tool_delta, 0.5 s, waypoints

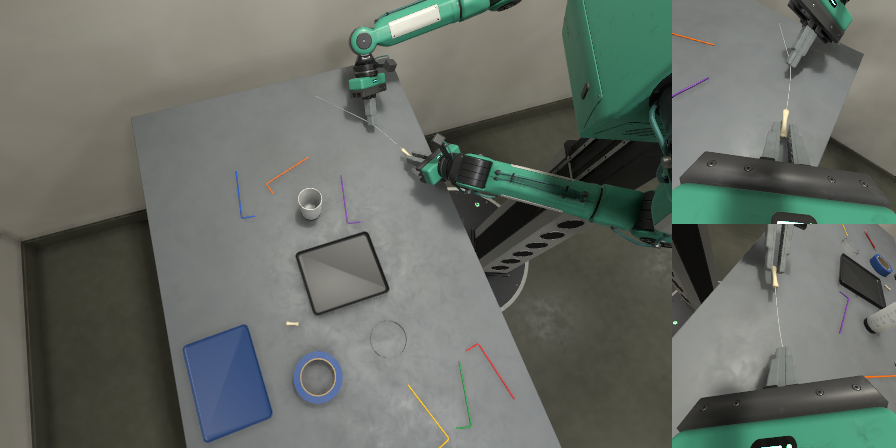R 128 989 673, 17 68 -72, -64 -47 -60, 0. L 237 979 552, -50 67 55, 74 0 67, 11. Base. Camera 1029, 3 94 34, 100 -3 0

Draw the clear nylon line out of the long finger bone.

R443494464500500500501 L500500500500500500496 B500500500
